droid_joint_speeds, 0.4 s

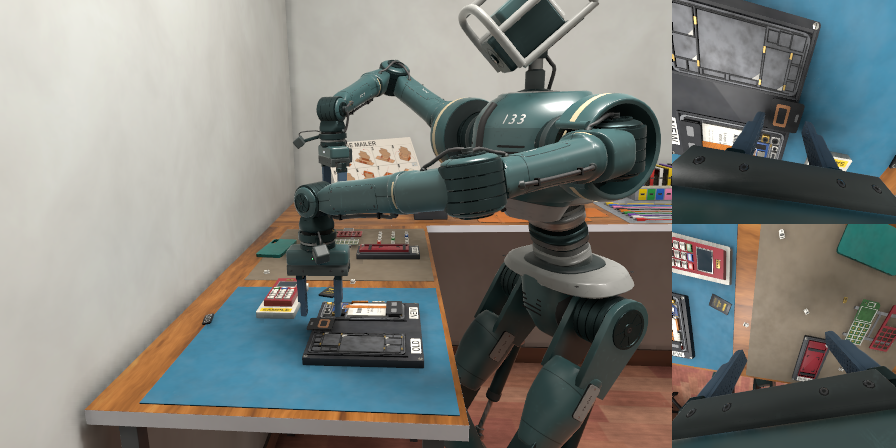R joints -19 121 20 122 -66 73 -141, 362 -324 199, 1 0 -100, 0 -100 0, 110. L joints 85 14 -97 75 -92 81 -54, 512 32 49, 0 0 -100, 90 -43 0, 53. Torso joints 376. Base. Camera 756 898 429, -30 -92 -23, -95 32 -4

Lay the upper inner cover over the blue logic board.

[0.00, 0.00, 0.00, 0.00, 0.00, 0.00, 0.00, 0.00, -0.01, -0.01, -0.01, -0.03, -0.01, -0.01, -0.02, 0.52, 0.000, 0.000, 0.000, 0.000]
